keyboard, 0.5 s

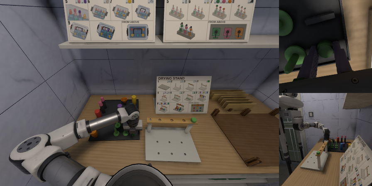R -39 616 315, 0 100 0, 100 0 1, 28. Base. Camera 637, 0 65 76, 100 0 0

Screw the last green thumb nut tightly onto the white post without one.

> d1 r58 q3 x9
